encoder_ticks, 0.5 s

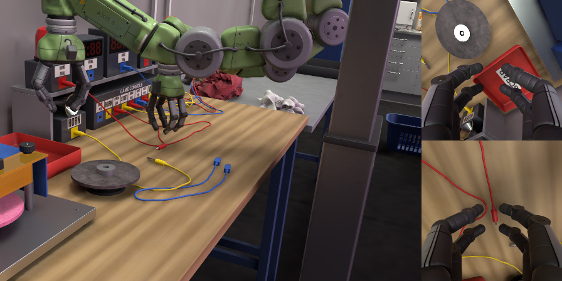R joints -34 -26 64 69 126 138 -2, 381 -3 61, 0 -2 -100, -95 31 0, 23, tips 18 -20 147, 18 19 147, -18 19 146, -18 -19 146. L joints 19 -15 81 53 105 165 -44, 471 330 180, 0 0 -100, 64 77 0, 27, tips 19 22 147, 18 -21 146, -18 -21 146, -18 21 146. Torso joints 771. Base. Camera -165 1144 461, 32 -89 -32, -93 -36 9
1667,1750,2779,2837,3485,3623,2031,23,18,-20,147,18,19,147,-18,19,146,-18,-19,146,2261,1880,2964,2647,3238,3926,1551,27,19,22,147,18,-21,146,-18,-21,146,-18,21,146,771,0,0,2048

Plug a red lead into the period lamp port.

1662,1747,2749,2847,3514,3583,2018,23,18,-20,147,18,20,147,-18,19,147,-18,-19,146,2261,1880,2964,2648,3238,3926,1551,27,19,22,146,18,-22,147,-18,-21,146,-18,21,146,771,0,0,2048
